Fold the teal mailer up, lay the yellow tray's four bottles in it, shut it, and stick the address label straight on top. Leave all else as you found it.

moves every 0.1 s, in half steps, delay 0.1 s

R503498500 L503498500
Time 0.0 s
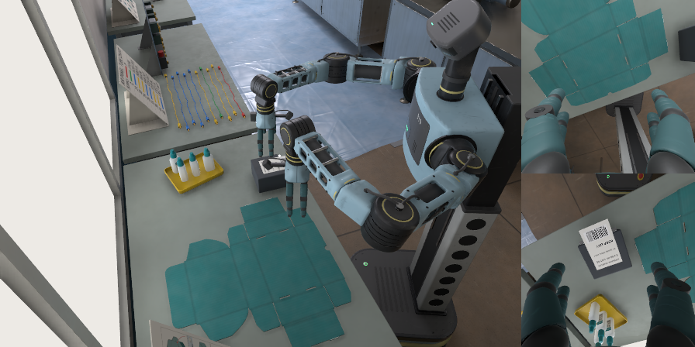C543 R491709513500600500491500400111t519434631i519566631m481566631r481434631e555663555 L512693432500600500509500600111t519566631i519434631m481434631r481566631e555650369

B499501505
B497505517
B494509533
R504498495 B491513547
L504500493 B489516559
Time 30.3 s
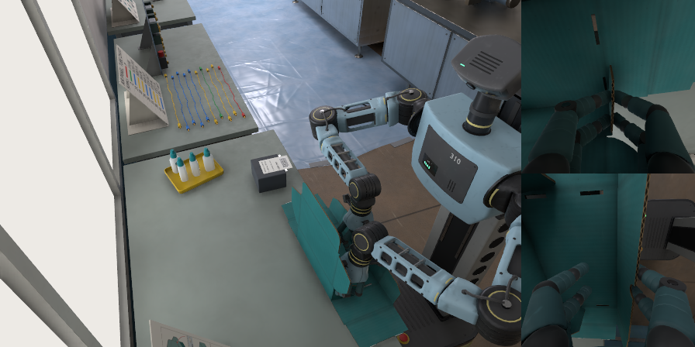C543 R555743425498600490594505533051t519467631i519535631m481536631r481467631e540687505 L542745388477597494522499403000t518511627i519499626m481499625r481511629e607684336

R458514460487500497500i500492499m500492499
R470512471i500492499
R486506485
R516494500502502504500
R540486509508502507500
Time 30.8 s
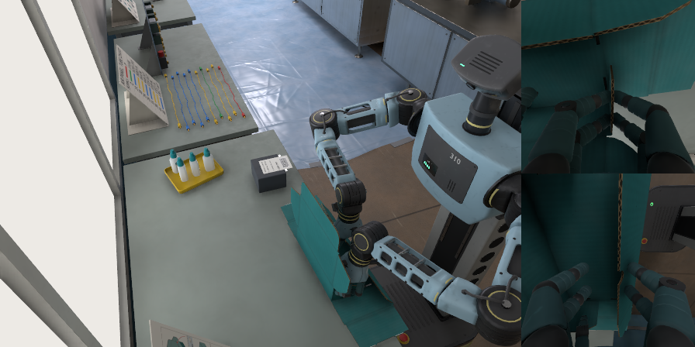C543 R549745419501599485594504533049t519467631i519533631m481530631r481467631e540688504 L542745388477597494522499403000t518511627i519498626m481499625r481511629e607684336

R561488516513502509500m500498499
R568494520515500510500m500499500
R571506520515500516500i500498500m500501500
R570510524514502520500m500502500
R551482542510502519500i500502500m500503500
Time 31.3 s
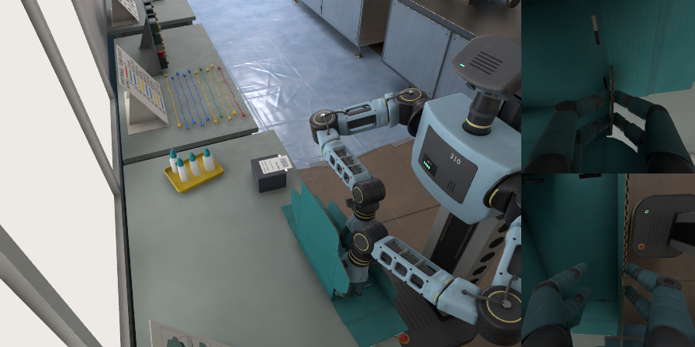C543 R561744423493600493594509533044t519467631i519527630m481529630r481467631e540687498 L542745388477597494522499403000t518511627i519498626m481499625r481511629e607684336

R528446565505500512500i500505501m500503501
R494428591m500503501
R469434608498500499500i500501501m500500501r500501500
R454462622485498490500t500506500i500491499m500491499r500509499
R454492630472498481500t500505500i500497500m500495500r500505500e566490728
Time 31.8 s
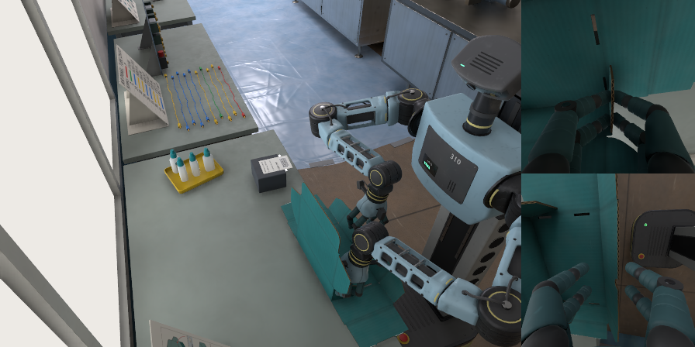C543 R563734439486599495593515532047t519467631i519531631m481532631r481468631e540681516 L542745388477597494522499403000t518511627i519498626m481499625r481511629e607684336

R456514637462496474500t500502500i500497500m500497500r500502500e615490751
R458522639457496473500t500511497i500484495m500485496r500515496
R460524633456496474500t500504500i500499500m500498500r500502500
R462522621458498479500t500511497i500484495m500484495r500516495 Lr500461467
R470514591468500485500t500498502i500506502m500505502r500496502
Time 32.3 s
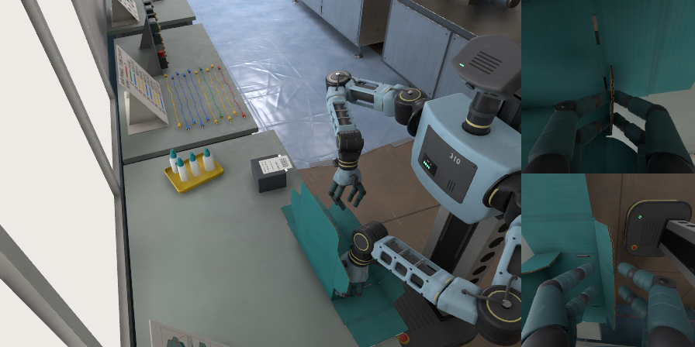C543 R554737466505594467594506532026t519477630i519520630m481521630r481479630e570678561 L542745388477597494522499403000t518511627i519498626m481498625r481511629e607684336

R481508555480502493500t500497501
R490504526
Ri500505501
Rm500502500r500498500
hold
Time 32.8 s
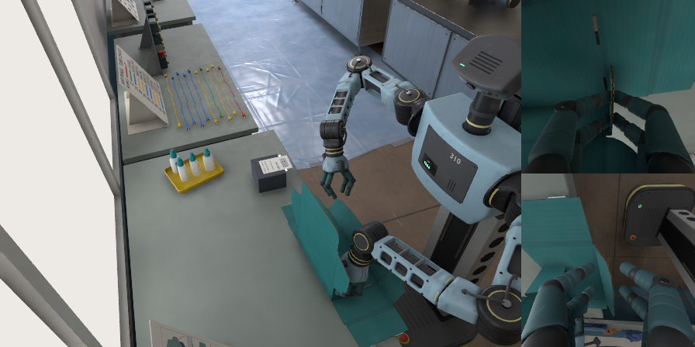C543 R551738475510589455595505531033t519475631i519524631m481525631r481476631e580675567 L542745388477597494522499402000t518511627i519498626m481498625r481510629e607684336

R501498498i500501500
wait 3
R501500496
hold
hold
R503498497
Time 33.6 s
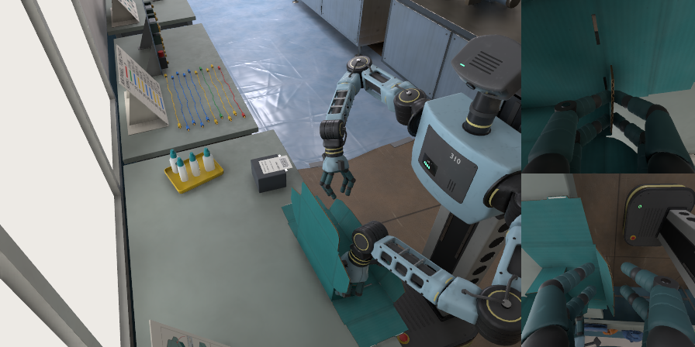C543 R551738475510589456595505531034t519475631i519525631m481525631r481475631e579675566 L542745388477597494522499402000t518511627i519498626m481498625r481510629e607684336

hold
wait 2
R491536495500496500500t500503499i500495499m500495499r500505499
R480568490500490500500t500511497i500483495m500483495r500517495
R471576485499482507500t500505499i500493498m500493498r500507498
R465556480501472517500t500516495i500477491m500477491r500523491
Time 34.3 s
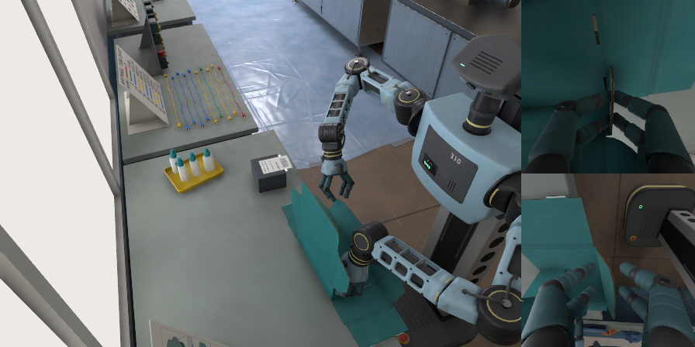C543 R549745474511589456594505534021t519480629i519517629m481518629r481483629e575678564 L542745388477597494522499402000t518511627i519498626m481498625r481510629e607684336

R460520470502450537500t500497502i500506503m500505503r500494503
R459492459506428553500m500508503r500492503
R466476448514410563500i500513505m500514505r500486505
R475474443523402565500m500510503r500492502e433510446
R485478439530400563500m500505501e423506430
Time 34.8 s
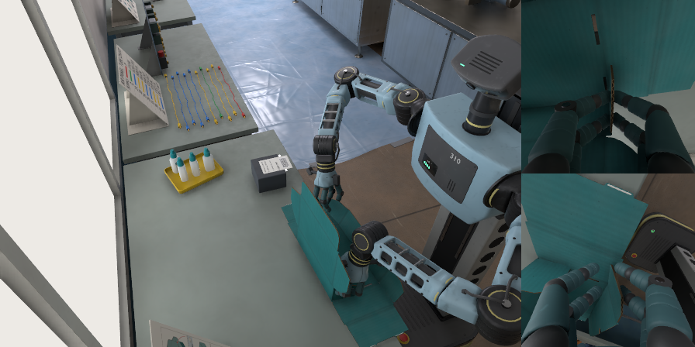C543 R541747467502593463564527572023t519479631i519519631m481523632r481480631e564682556 L542745388477597494522499402000t518511627i519499626m481498625r481510629e607684336

R492484437535398560500r500499500
R500492436539396553500m500499500
R505498437543396545500t500497500i500502500m500498499r500498500
R496498441541412529500
R487496448538434512500t500495500i500504500m500498498r500495500
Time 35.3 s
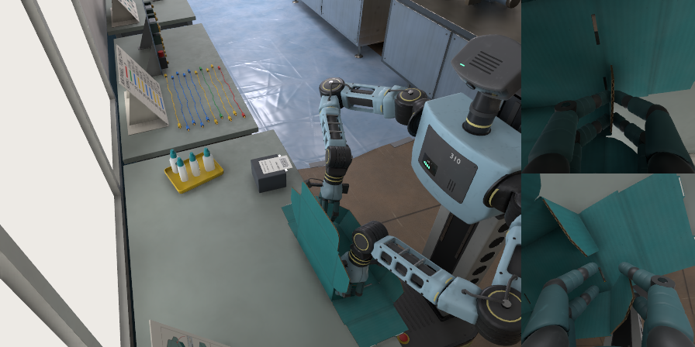C543 R539745455484597484487514598028t519478631i519522631m481527632r481478631e548683537 L542745388477597494522499402000t518511627i519499626m481498625r481510629e607684336

R481498462527462500500t500497500
R479500476515482495500r500497500 Lt501480489i499529477m499528477r499461466
R484500488
hold
hold
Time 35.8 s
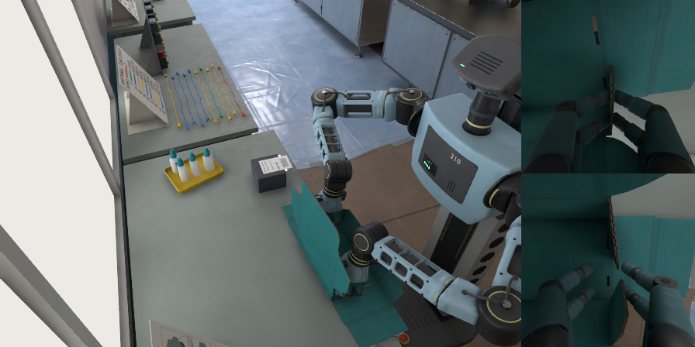C543 R535745449486599495464499593035t519474631i519526631m481526631r481474631e543682527 L542745388477597494522499402000t519511627i519499626m481498625r481510629e607684336

hold
R500500500
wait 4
R500500500m500498500
hold
hold
R499502502500500497500t500502500i500496499m500497500r500503500 L503504500t500484493i499523484m499523483r499466473
R497504500t500506498i500491497m500493498r500508498 L504498501500500500500t500490497i499516491m499516490r499472481
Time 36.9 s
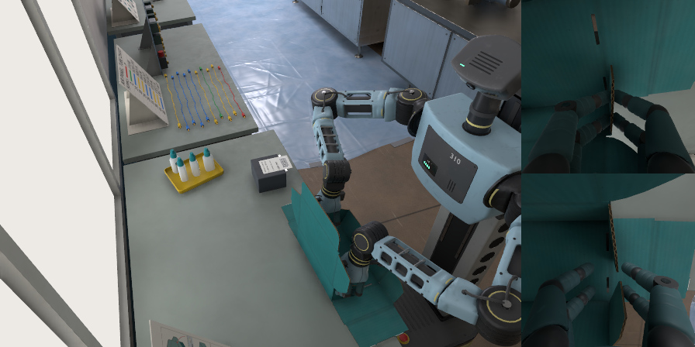C543 R535745449487599495464500593035t519474631i519525631m481525631r481474631e543682527 L542745388477597494522499402000t519511627i519498626m481498626r481510629e607684336

R496504502t500509498i500486496m500488497r500513497 Lt500494499i499511495m499511494r499477486
R496504502501498498500t500505499i500492498m500492498r500508498 L503498503t500496500i499508497m499508496r499480489
R496504502t500504499i500493498m500492498r500507498 Lt500498500i499506498m499506497r499483491
R496504502i500495499r500504499 Lt500498500i499504498m499504498r499485492
Rt500506499i500491498m500491498r500508498 Lt500499499i499503498m499503498r499487493
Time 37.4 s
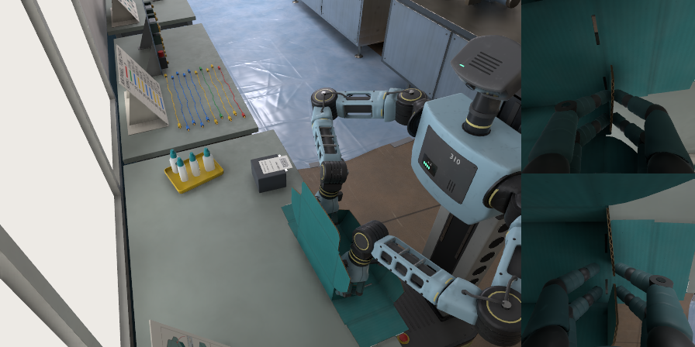C543 R533746449488599496464500593016t519482629i519515628m481516629r481486628e543683527 L543745388477597494522499403000t519512629i519497627m481497627r481511629e607683336

Lt500499500i499502499m499503499r500488494
Rt500505499 Li499501500m499502499r500489495
Rt500502500i500498500m500498500r500501500 Lt500499500r500491495
Rt500503500i500497500m500497500r500502500 Lt500499500i499500500r500491496
Ri500497499m500496499r500503500 Lr500492496
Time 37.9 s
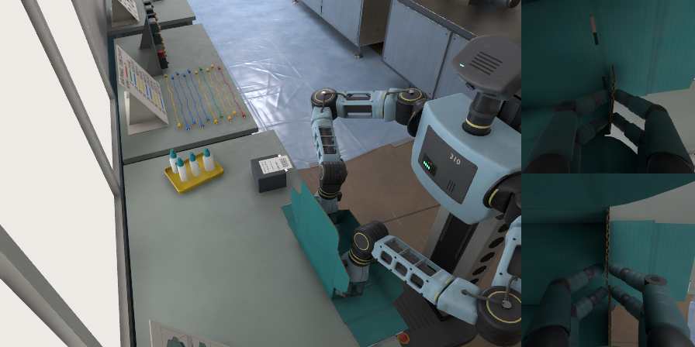C543 R533747449488599496464500593004t519488629i519508628m481510628r481491627e543683527 L543745388477597494522499402000t519513629i519496627m481495627r481510629e607683336

Rt500504500i500495499m500494499r500504500
Rt500504499i500495499m500494498r500505499
Ri500495499 Lm499502499r500493497
Rt500504499i500494498m500494498r500506498
Rr500505498
R503502500
R501512496498500506500m500493498
R501522490494500513500 Lr500494497
R502530480491500519500
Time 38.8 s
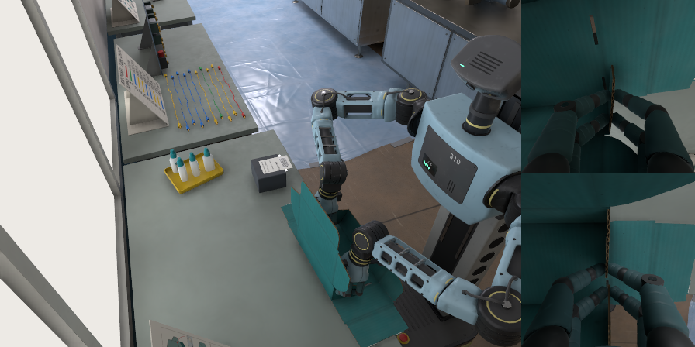C543 R533747449486599495464500593000t518491629i519506628m481509628r481493628e543683527 L543745388477597494522499402001t519513629i519496627m481495627r481510629e607683336

R504534477493500520500r500505498
R509528481494502516500 L500500500500502500500
R511518491498506509500 L497500500500506500500
R514510499499508502500 L496500502500508500500
R516510503500508500500 L495498503500508500500
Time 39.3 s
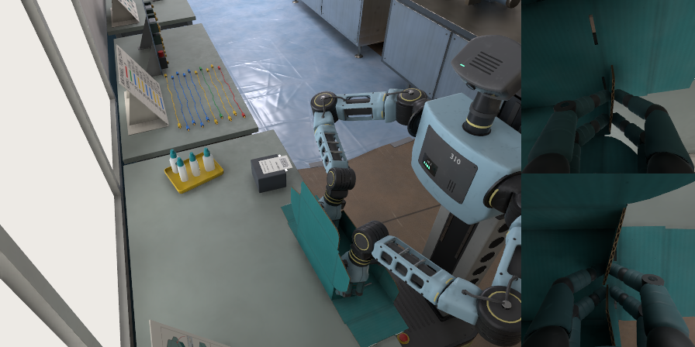C543 R533751445475596491465500594000t519491629i519506628m481508629r481493628e543686525 L542745388477597494520499402001t519513629i519496627m481495627r481511629e607683336

R513520501 L496498502500506500500
R511528496
R507528495 Lt500499499
Lr500494498
L502500501
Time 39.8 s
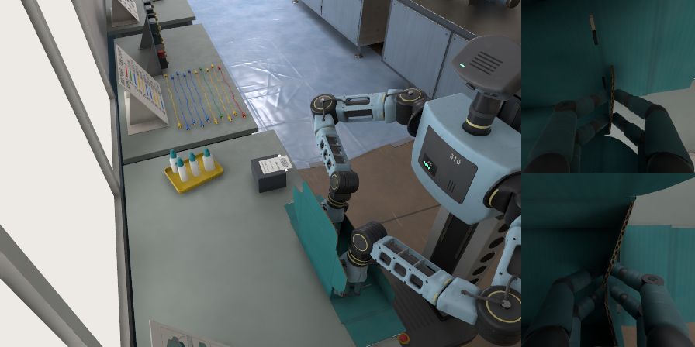C543 R535754445475596492468500595000t519491629i519506628m481509629r481493628e543687524 L542745388477597495517499401001t519513629i519496627m481495627r481511629e606683336

Lr500495498
hold
Lt500497499i500504499m500505498r500492497
hold
Lm500505499
L502498501
L503498503
Lt500498500i500501500m500502499r500496499
L503498503t500499500i500499500m500500499r500499500
Lt500502500i500498500m500497500r500502500
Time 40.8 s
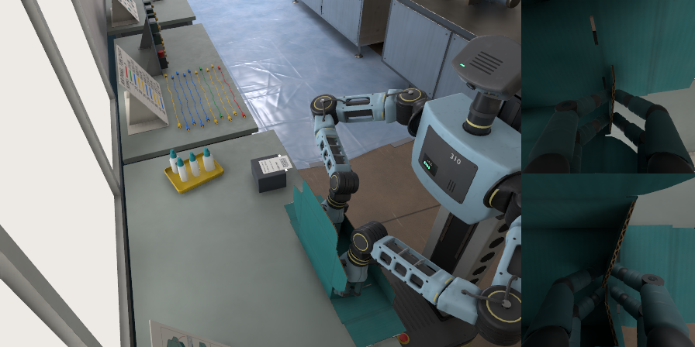C543 R535754445475596492468499595000t519491629i519506628m481509628r481493628e543687524 L542745389477597495517499401001t519513629i519497628m481495627r481512630e606683336

L502498501t500504500i500496500m500495500r500504500
Li500496500m500496500
hold
Li500491501m500494501r500502500
Lt500501501i500490502m500492503r500503501
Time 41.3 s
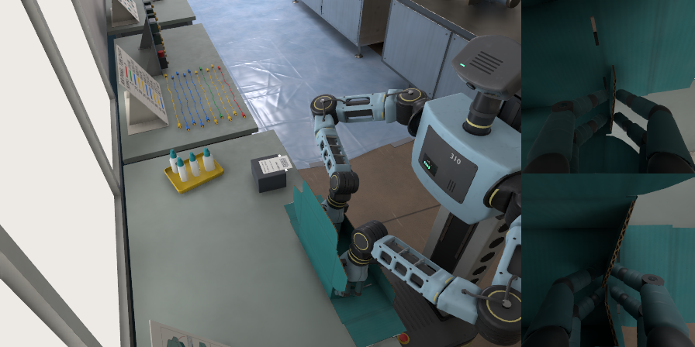C543 R535754445475596492468499595000t519491629i519506628m481509628r481493628e543687524 L542744389477597495517499401009t519517630i519491628m481491627r481515630e606683336

L510482498i500491502m500492503e505486494
L525450493t500501501i500494502e516470485
L540430479499520504500t500501501m500496502r500502501e545462467
L549432463501556511500i500498501
L550446446497592521500
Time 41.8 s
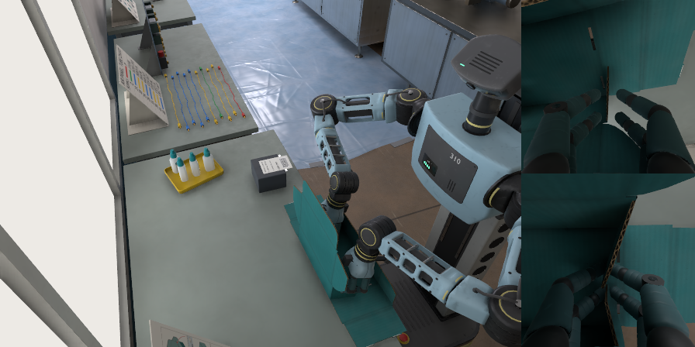C543 R535754445475596492468500595000t519491629i519506628m481509628r481493628e543687524 L547735386474597498506499400020t519519631i519482631m481482631r481518631e613678331

L554458436494616532500m500499500
L543476434484628539500i500499500
L524500436473630543500
L501532445463620542500
L483562456460604539500
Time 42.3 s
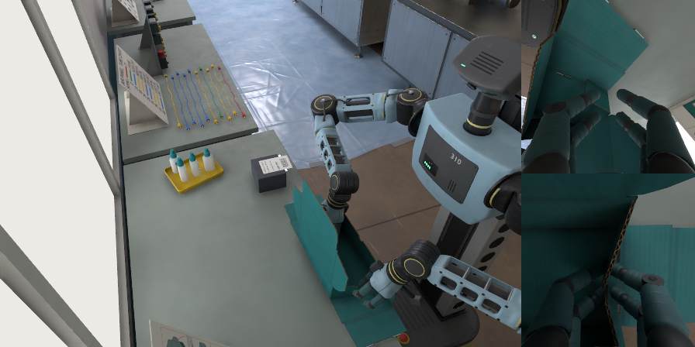C543 R535754445475596492468499595000t519491629i519506628m481509628r481493628e543687524 L553732373457588517430479432021t519519631i519481631m481481631r481519631e641677323

L480584480465576531500
L489594512478546518500
L503578548e466526505
L514544581e458522506
L505512600e438518510
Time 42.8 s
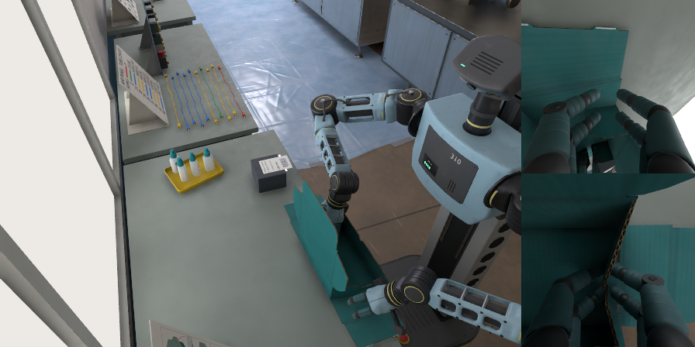C543 R535754445475596492468499595000t519491629i519506628m481509628r481493628e543687524 L552748377451585520416461463021t519519631i519481631m481481631r481519631e639682324

L481494606
L458490593
L439490572
L445494547
L465496525r500501500
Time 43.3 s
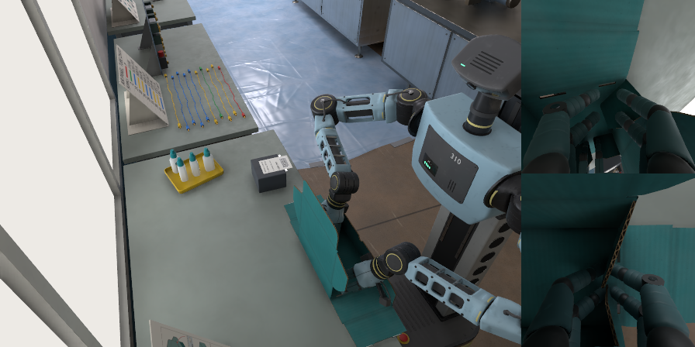C543 R535754445475596492468499595000t519491629i519506628m481509628r481493628e543687524 L544747394452585520416461463021t519519631i519481631m481481631r481518631e622686328

L495480506500500497500
L527446494501500493500
L551430476501502477500r500502500
L567438455506506457500
L575454436509510439500r500501500
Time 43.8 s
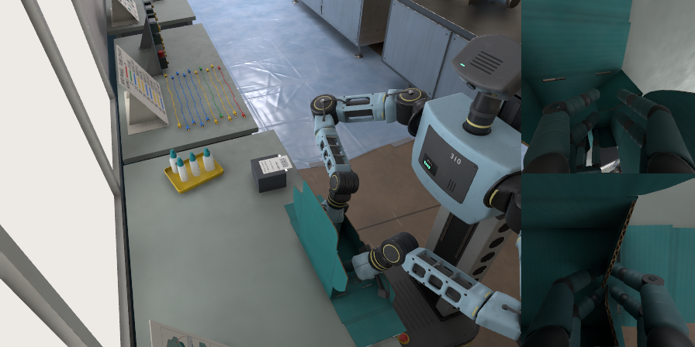C543 R535754445475596492468499595000t519491629i519506628m481509628r481493628e543687524 L549738392461590521412470464021t519519631i519481631m481481631r481519631e624681327

L578464427511512427500
L587472435513512431500
L602482451511510443500r500499500
L609504470509506460500
L604532488
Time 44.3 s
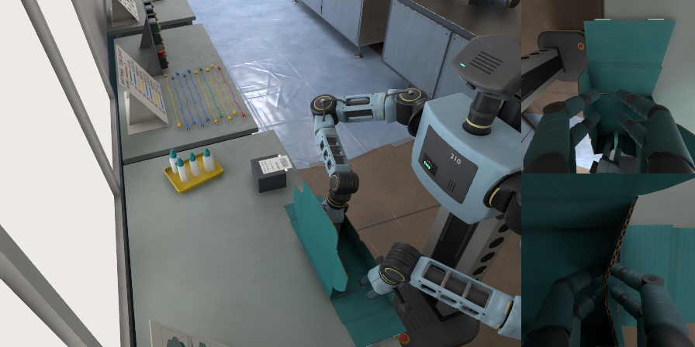C543 R535754445475596492468499595000t519491629i519506628m481509628r481493628e543687524 L568733380503596529406512469021t519519631i519481631m481481631r481519631e632677324

L576560498502502489500
L534584503e511514499
L483578501
L435550498
L409516510498500499500
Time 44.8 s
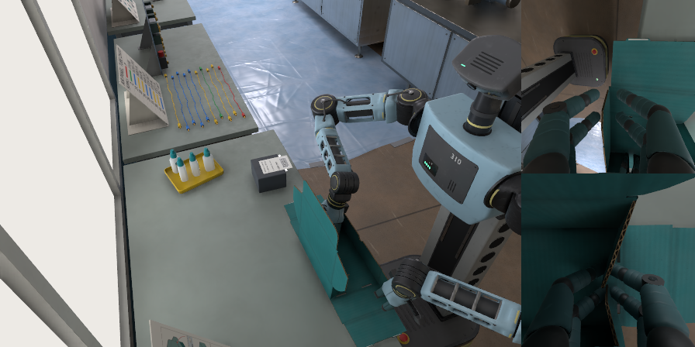C543 R535754445475596492468499595000t519491629i519506628m481509628r481493628e543687524 L573747379508595530406517470021t519519631i519481631m481481631r481519631e633680324

L401496533
L415488564
L442484590
L475486601
L506490596
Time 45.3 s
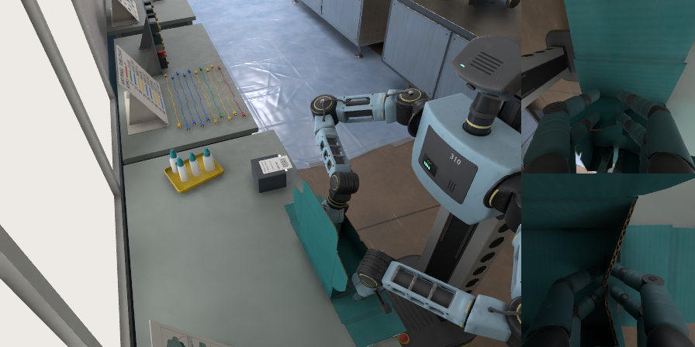C543 R535754445475596492468499595000t519491629i519506628m481509628r481493628e543687524 L558745392509595529406518470021t519519631i519481631m481481631r481519631e614682331

L519496572
L517498541
hold
hold
hold
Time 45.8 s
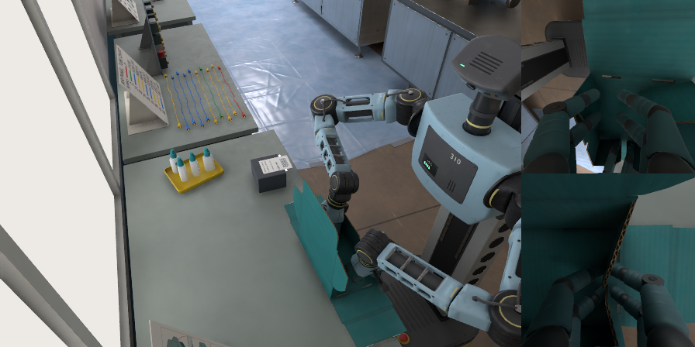C543 R535754445475596492468499595000t519491629i519506628m481509628r481493628e543687524 L560745401508595530406517470021t519519631i519481631m481482631r481519631e611683333

hold
Lm500498501
Li500500501
L502502501
hold
Lm500498500
hold
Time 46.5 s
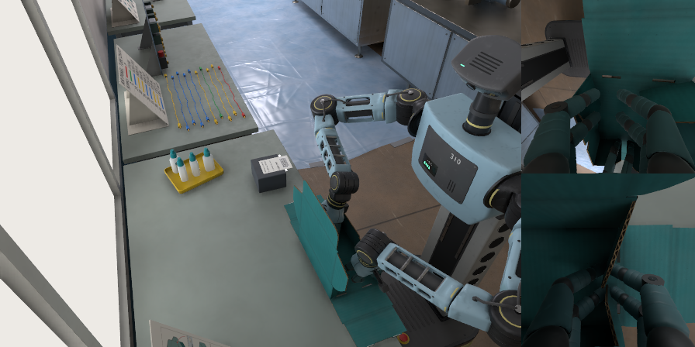C543 R535754445475596492468499595000t519491629i519506628m481509628r481493628e543687524 L560745401508595530406517470021t519519631i519481631m481481631r481519631e611683333

Li500499499
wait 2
L501500498
L501494496
L499468480503500505500
R504512501 L500438457507498514500i500500501
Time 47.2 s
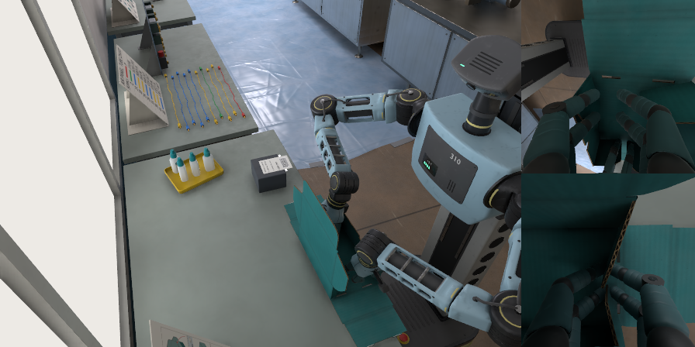C543 R535754445475596492468499595000t519491629i519506628m481509628r481493628e543687524 L560744400508595530406517470022t519519631i519481630m481481631r481519631e612683332

R504508501 L519428424513494528500
R503504500 L546440396519492538500
R502500501 L569470382530488545500m500501500
R500496500 L583502381540486546500
L589534387548486542500
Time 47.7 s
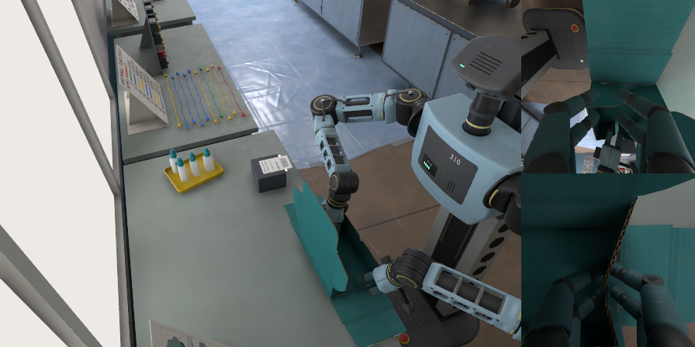C543 R535753445475597492468500595000t519491629i519506628m481509629r481493628e543687524 L568734381482587545406498465022t519519631i519481631m481480631r481519631e647678323

L590556392552484541500
Re500500497 L588570394555482540500e626472536
R502502501500500503500 L583580397555480540500
R502506501498500509500 L564596415552474541500
R503512503495500514500 L541612435546472538500
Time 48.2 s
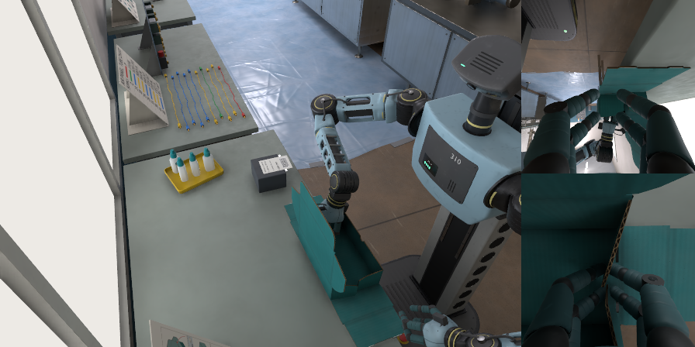C543 R535753445474596492468499595000t519491629i519506628m481509629r481493628e543687524 L585748361454554571413490451021t519519631i519481631m481481631r481519631e672673329

R503516503495500517500 L517618462532476528500
R505516504494500519500 L499610489518486516500
R504516501 L481576531508494507500
Rm500494498 L469536563
L473490558500500500500
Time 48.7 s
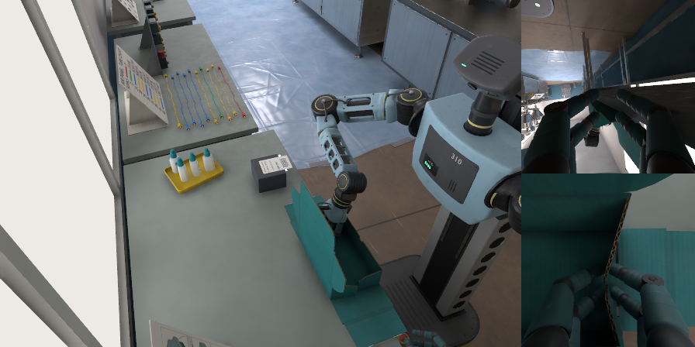C543 R535753445464593489468499595000t519491629i519507628m481509628r481493628e544688525 L585767360441535573420488441021t519519631i519481631m481481631r481519631e657682325

L484456536498502499500
L493432517498508496500
L494420513497516495500
L491420513489526501500t500501500
L485426514479536508500
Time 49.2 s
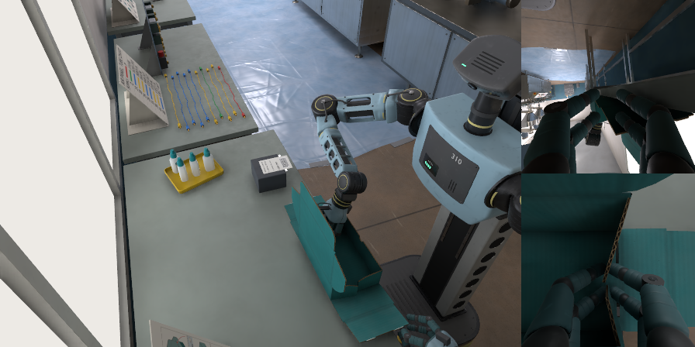C543 R535753445464593489468499595000t519491629i519507628m481509628r481493627e544688525 L583755365447538576416488447021t519519631i519481631m481481631r481519631e664678326

L472434513472536510500
L456440517468532509500r500501500
L439442521470524503500
L424444526468516503500t500503500i500497500m500497500r500506501
L414450531449518530500
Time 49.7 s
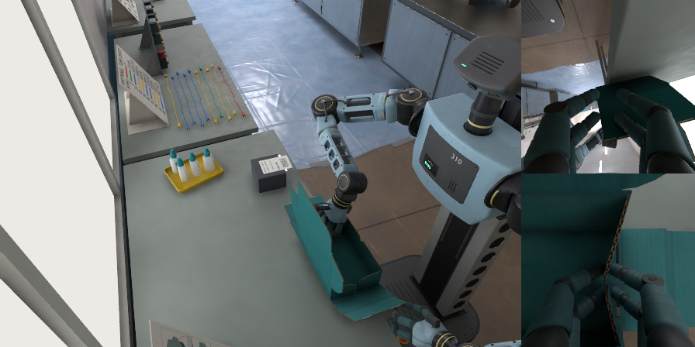C543 R535753445464593489468499595000t519491629i519507628m481509628r481493627e544688525 L574742369461552576408476470023t519520631i519481631m481481631r481518630e662676325

L409456534432522562500r500507501
L413466535418532587500r500506501
L418476532413538596500t500503500i500496500m500496500r500509501
L426484533410542594500
L431488536409542588500r500508500
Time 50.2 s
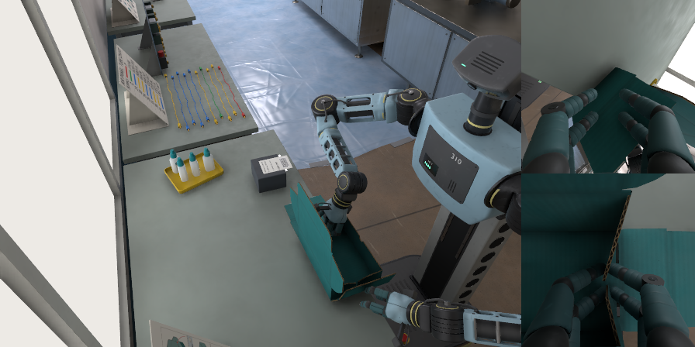C543 R535753445464593489468499595000t519491629i519507628m481509628r481493627e544688525 L556737374443563553434427517031t519524631i519476632m481476631r481525631e656677324

L442494545415540575500
L451500556425534561500
L463504558443524543500r500502500e442520499
Re500500500 L472502553461512527500e446518501
L483504541478504513500r500501501
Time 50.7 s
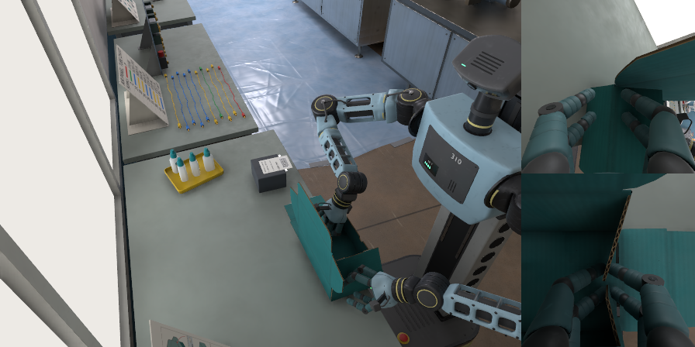C543 R535753445464593489468499595000t519491629i519507628m481509628r481493627e543688525 L546736383428559536475429565034t519525631i519475632m481475631r481526630e645680323

L489504528488500505500r500502502
hold
hold
hold
hold
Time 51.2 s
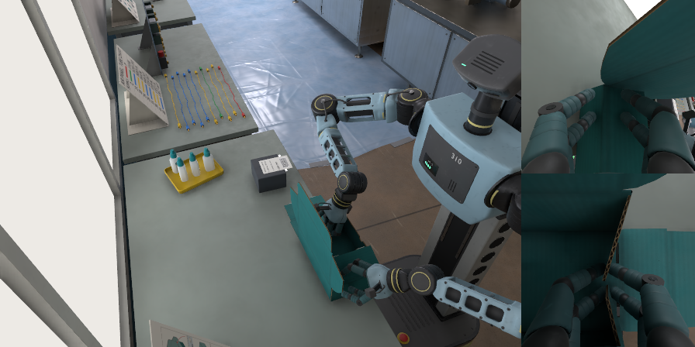C543 R535753445464593489468499595000t519491629i519507628m481509628r481493627e543687525 L544736387426558533477431569034t519525631i519475632m481475631r481526631e642681324

R500512503500500494500t500506497i500490495m500489496r500509496 L499512513475498492500r500501501
R499508502502500489500t500516491i500476485m500476486r500522486 L497518521449496485500
R499504502505500483500t500525484i500465471m500464473r500534473 L496524526432496480500
R499498502505500483500t500525484i500465471m500464472r500534472 L497530524423496478500e372508531
R499498502503500487500 L499538523422496479500r500499500e360512547
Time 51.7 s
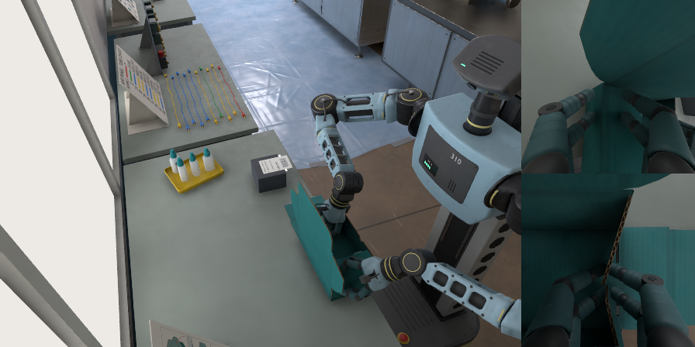C543 R535753445472595491468499595000t519492628i519505627m481507628r481495627e543686524 L543739390431572512471458586034t519525631i519475632m481475631r481527632e628683326

Ri500466472 L501546520421496481500e357514563
R500500500t499524484m500465471 L501552517422498482500r500498500
L502552513429498483500t500499500i500502499m500501500r500497499
L503540505450500488500t500494498i500510497m500509498r500489497
L506524500470500492500t500493498i500511497m500510498r500488497
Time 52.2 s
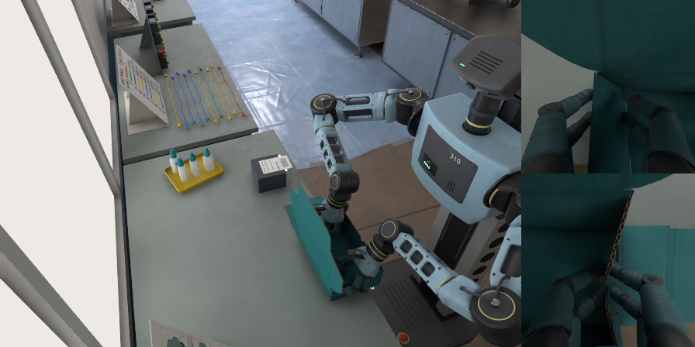C543 R535753445474596492468500595000t519492628i519505627m481507628r481495627e543686524 L542748392440575473468508594032t519524631i519475631m481475631r481526631e603686339

Lt500494498i500512497m500510497r500488497
Lt500496499i500512497m500509497r500490497
Lt500497499i500512497m500509497r500490497
Lt500497499i500513496m500509497r500489496
Lt500497499i500514496m500510497r500488496
Lt500497499i500516495m500512496r500486495
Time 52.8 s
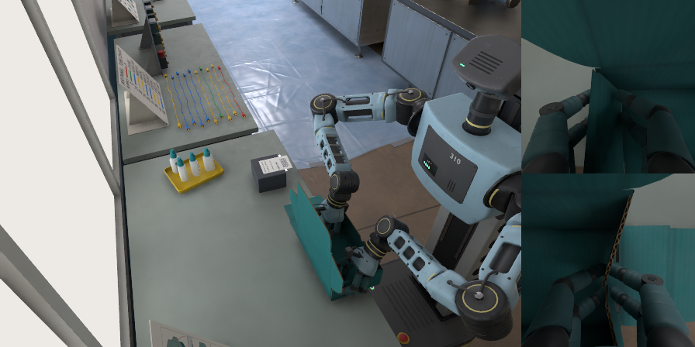C543 R535753445474596492468499595000t519492628i519505627m481507628r481495627e543686524 L543749392441574469467514594020t519514628i519478630m481481630r481521630e601687341

Lt500497499i500517495m500513496r500485495
Lt500497499i500518494m500514495r500484494
Lt500497499i500519493m500515495r500482494
Li500520493m500515494r500481493
Lt500498499i500521492m500516493r500480492
Lt500498499i500522491m500517493r500478492
Lt500497499i500523491m500519492r500477491
L504504501501502498500t500497499i500523490r500476490
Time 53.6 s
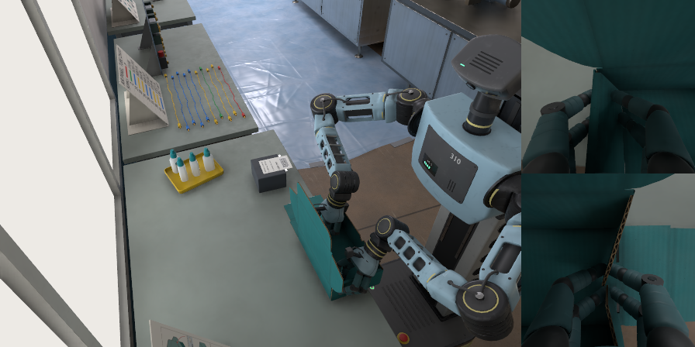C543 R535753445474596492468499595000t519492628i519505627m481508628r481495627e543686524 L543749392441574469467513593014t519510626i519480630m481483629r481521630e601687340

Ri500466473m500464470 L504502498513502503500t500496499i500524490m500520491r500475490
L504500493527502508500t500496498i500525488m500521490r500474488
L506498487539502513500t500495498m500522490r500474489
L509496487542502513500t500494497i500523489m500522490
L508496491532502509500t500492497m500521490r500481491
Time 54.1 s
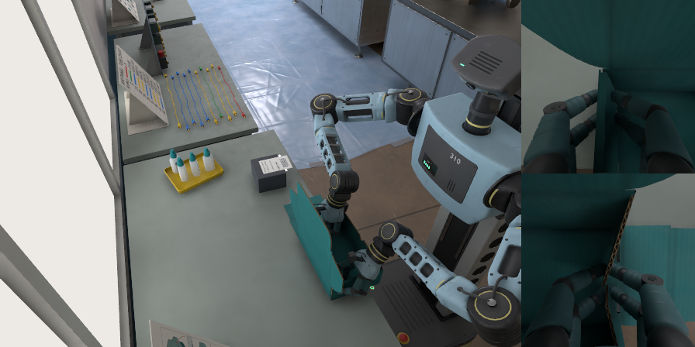C543 R535753445474596492468499595000t519492628i519505627m481507628r481495627e543686524 L543749390437575480467497594007t519510626i519487628m481487628r481512628e611686334

Lt500491496i500517492m500520490r500487494
Lt500489495m500520489
Lt500488493i500516492m500521488r500487493
Lt500487493i500517491m500522487r500486492
Lt500486492i500518490m500523486
